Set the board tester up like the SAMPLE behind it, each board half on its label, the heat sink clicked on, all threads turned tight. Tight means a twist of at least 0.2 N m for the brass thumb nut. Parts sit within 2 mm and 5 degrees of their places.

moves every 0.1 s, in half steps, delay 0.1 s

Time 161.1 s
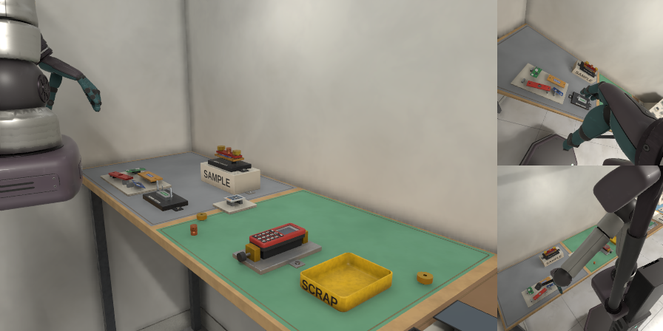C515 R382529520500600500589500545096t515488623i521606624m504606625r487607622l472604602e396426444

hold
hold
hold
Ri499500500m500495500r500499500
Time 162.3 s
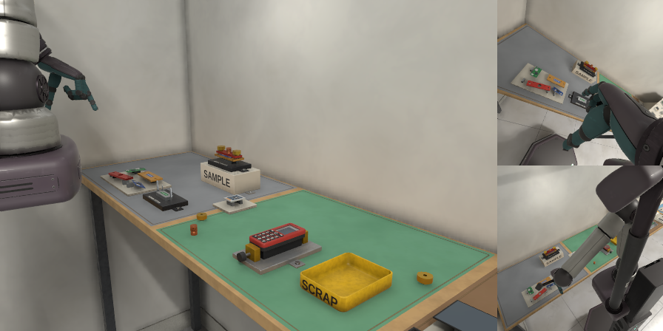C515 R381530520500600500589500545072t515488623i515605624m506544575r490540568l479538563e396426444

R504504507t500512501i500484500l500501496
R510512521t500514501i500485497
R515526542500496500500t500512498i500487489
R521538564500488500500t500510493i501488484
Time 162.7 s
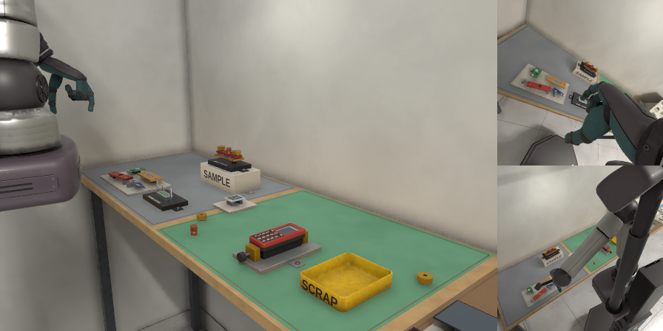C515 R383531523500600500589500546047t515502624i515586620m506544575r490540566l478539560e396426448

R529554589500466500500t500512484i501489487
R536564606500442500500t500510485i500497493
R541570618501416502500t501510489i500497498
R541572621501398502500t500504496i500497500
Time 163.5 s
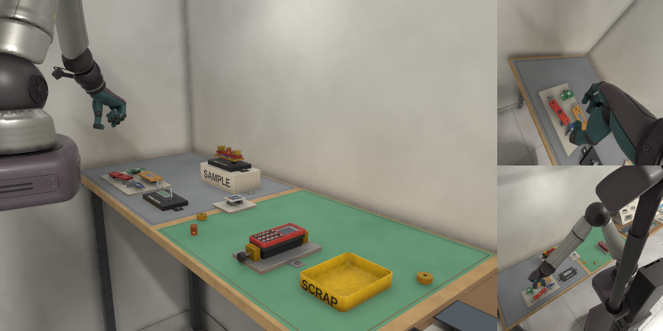C515 R393553559500600498519502598022t516521606i517572607m506543574r490540566l478539560e409438472

R528550584504412502500t501500501i500501501m500500501r501500500l501500500
R528554581504418502500m500500501r500500501
R528560579505420503500t500497501l500500501
R525570571504424505500
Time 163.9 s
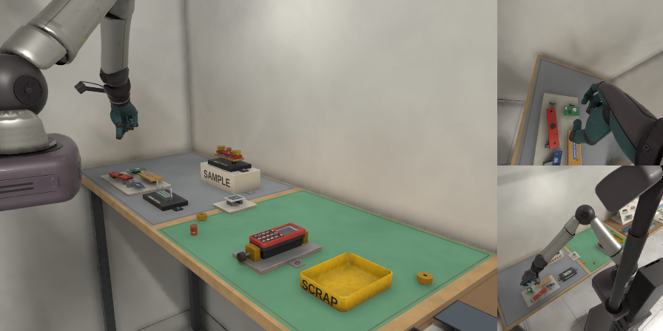C515 R397563573502600498470502595022t517521607i517573608m506543574r490540566l479539560e440460483

R522584553504436505500
R513594531503450503500e576682524
R508586512503468500500
R501568502
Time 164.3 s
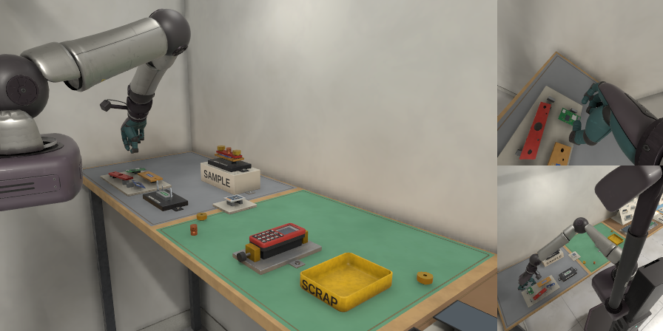C515 R400578580500600499442501581023t517520607i517573608m506543574r490540566l479539560e456490488

R502542499
R499524498
R499510498501500502500
hold
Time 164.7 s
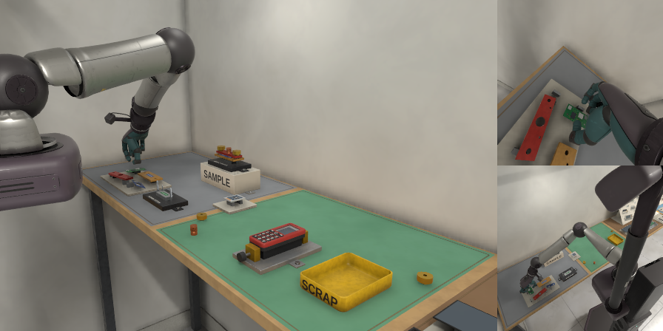C515 R400584580500600500440500580023t517520607i517573608m506543574r490540566l479539560e456495489

hold
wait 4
R499496496
R499496493
hold
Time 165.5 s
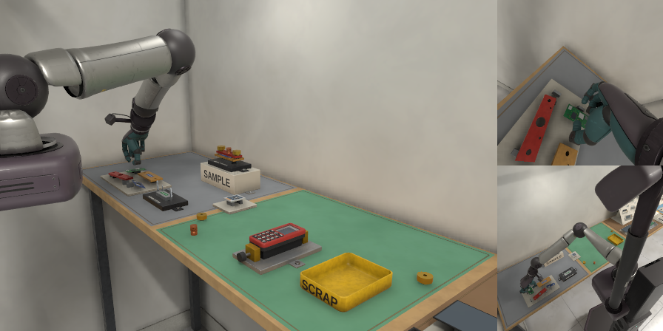C515 R400584580500600500440500580023t517520607i517573608m506543574r490540566l479539560e457495489

hold
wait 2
R496508498
R493518498
R492530499
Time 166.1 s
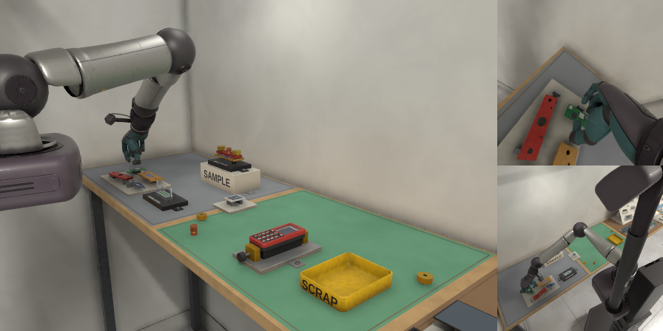C515 R400584580500600500440500580023t517520607i517573608m506543574r490540566l479539560e456496489

R494534500
R496528498
R497518500
R497508497
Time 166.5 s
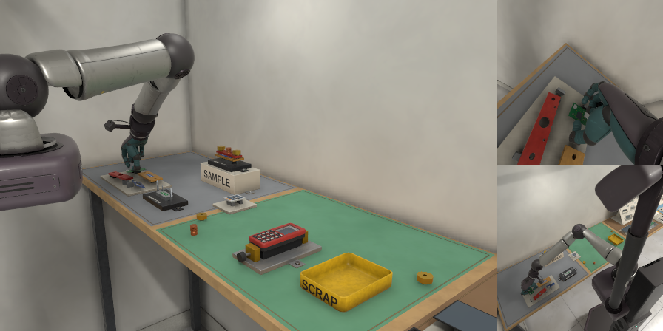C515 R399590580500600500440500580023t517520607i517573608m506543574r490540566l479539560e456498490

hold
hold
hold
Rt500505500i500495500
hold
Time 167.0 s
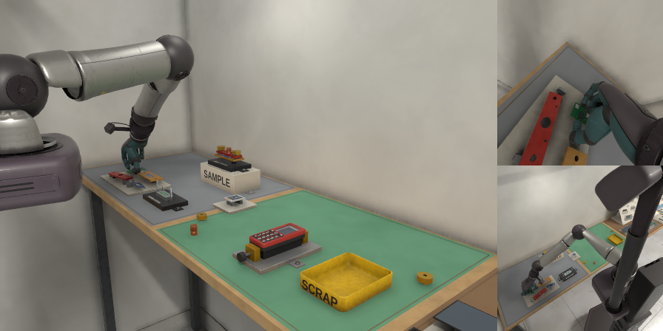C515 R399590580500600500440500580023t517520607i517573608m506543574r490540566l479539560e456499490

Ri500495500
Rt501502500i501495500
Ri501495500
Rt499498499i500499499
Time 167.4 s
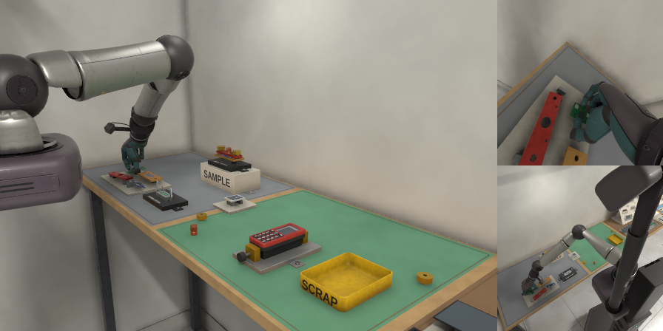C515 R399590580500600500440500580016t517525607i517567608m506543574r490540566l479539560e456499490

Rt499502498i500498498m500500499r500500499l500500499
Rt500505498i501496498m500500497r500500497l500500497
Ri501495498l501500497
Rt500506498i501492497m500500497r500500497
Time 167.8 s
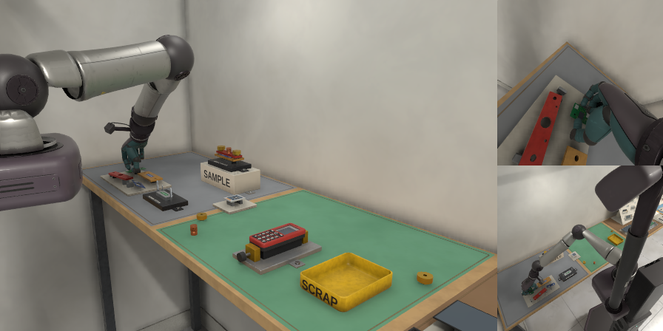C515 R399590580500600500440500580016t517525607i518567608m506543572r490540564l478539558e456499490

Rt500506498m500500497r500500497l501501498
Rm500500497l501500498
Rm500500497r500500497l500500498
Rm500500497l500500498
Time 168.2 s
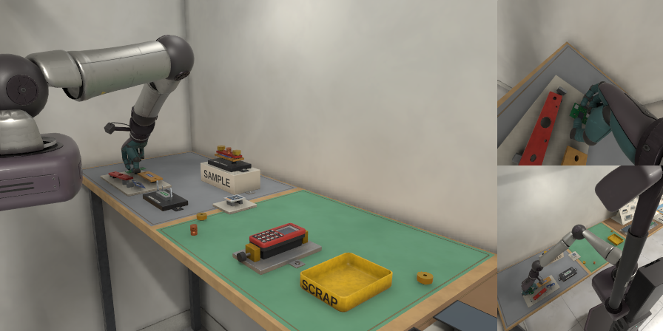C515 R399590580500600500440500580016t517525607i517567608m506543569r490540561l479540555e456499490

Rm500500497r500501497l500500498
R499492498
R499478498m500500497r500501498l500501498
R502456493
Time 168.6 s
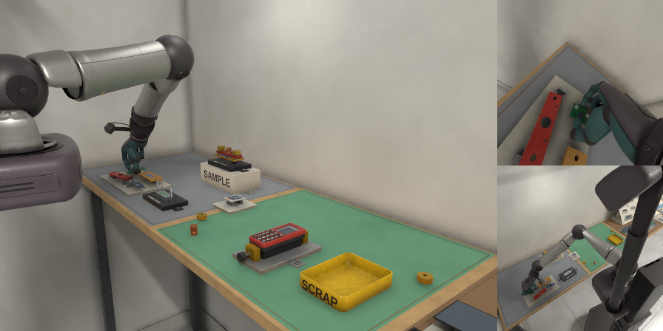C515 R399590580500600500440500580016t517525607i517567608m506543565r490540558l479540553e456498490

R507434486500496500500
R521428463499482498500m500501499r500501499l500501499
R542438429499458498500e567518431
R563456398498434501500e586556413
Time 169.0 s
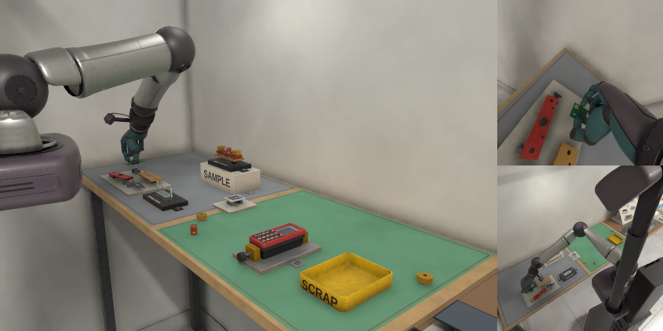C515 R400581577501600500436501577016t517525607i517567608m506544563r490541557l478541551e461494484

R575476379498414501500m500501500r499502499e585584408
R580486370497398503500
R581494367497388503500
R581496367497382503500
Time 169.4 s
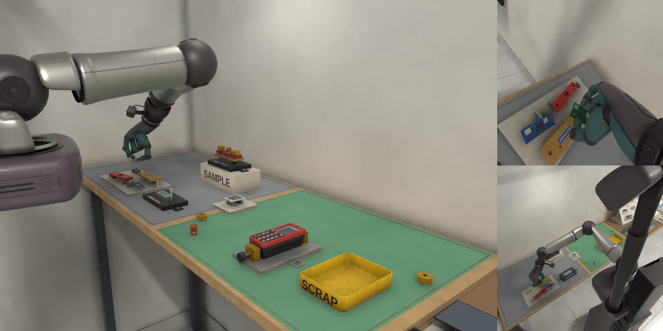C515 R413577558501600499408502538016t517525607i517567608m506545563r490543556l478542551e473506471

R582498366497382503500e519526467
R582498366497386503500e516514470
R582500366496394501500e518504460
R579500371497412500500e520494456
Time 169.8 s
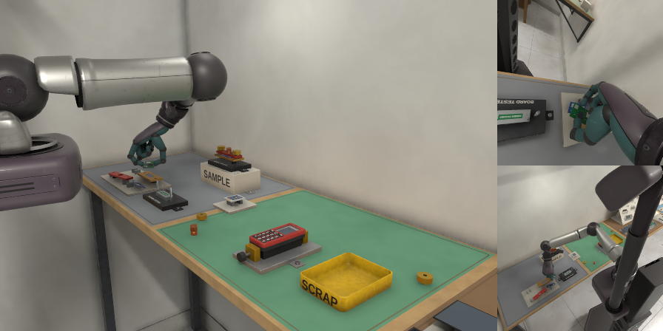C515 R427576537501600499403501474016t517525607i517567608m506545563r490543556l478542551e477509464

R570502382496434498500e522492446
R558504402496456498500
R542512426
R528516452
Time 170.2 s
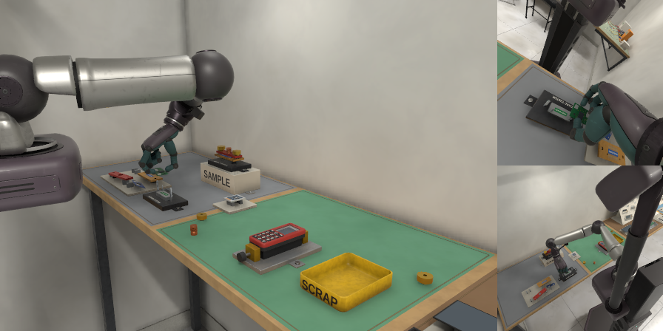C515 R438577519502600499419501441014t517526607i518565607m506545563r490543556l478542551e481508455

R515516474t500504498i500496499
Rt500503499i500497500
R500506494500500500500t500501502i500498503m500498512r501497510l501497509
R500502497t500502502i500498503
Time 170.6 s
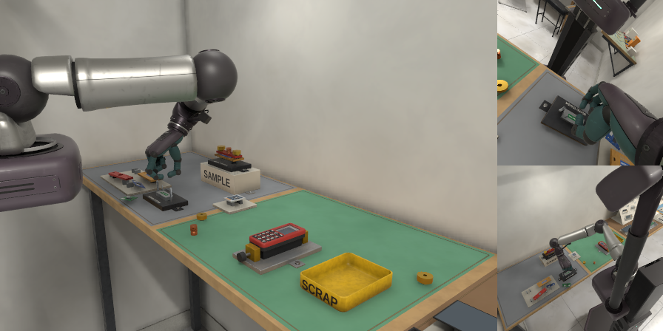C515 R441579515502600498421500439004t517532604i519558605m506545563r490543556l478541551e481508453

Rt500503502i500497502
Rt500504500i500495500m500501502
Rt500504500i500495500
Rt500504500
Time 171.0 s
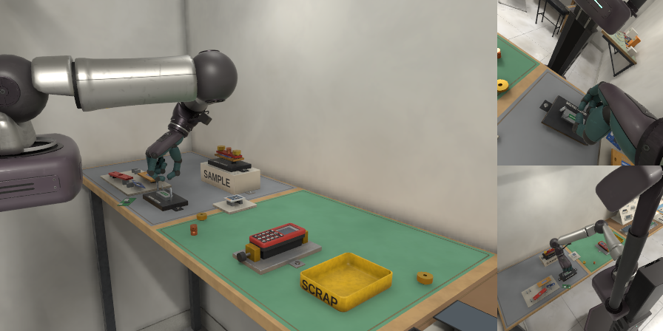C515 R441579515502600498421500439000t517536606i519554608m506543574r491540566l479539560e481508453

R496496498t500493500i499512500
R489488499t499483501i497521499
R477482498500502500500
R460482500500512500500
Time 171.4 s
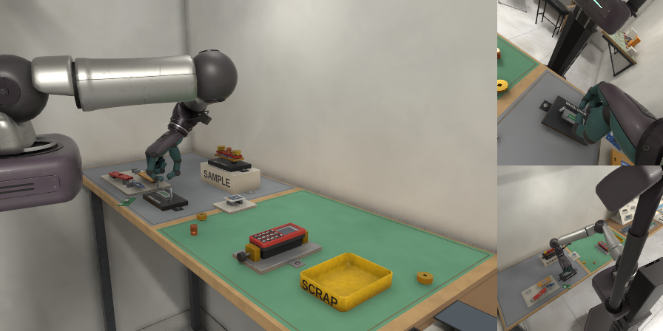C515 R441579515502600498421500439015t517526607i517568608m506544574r491540566l479539560e481507453

R445488500501522502500t500497499i500503500
R438492501501532502500
R436496502501540502500e506506482
R439496503501542502500e506504482
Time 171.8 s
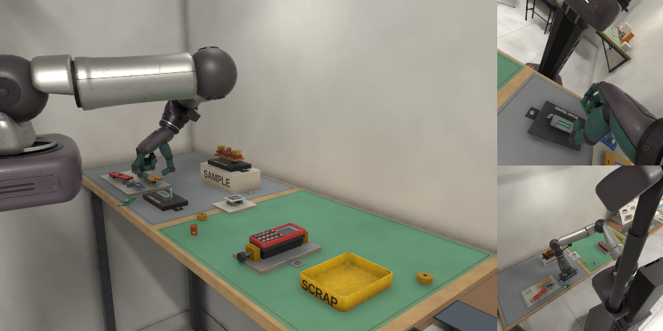C515 R432577515502600498414500450023t517521607i517573608m506544574r491540566l479539560e482507452

R442498503501544502500e507508478
R443500502503544500500
R445504500503546500500
R445512500503544500500
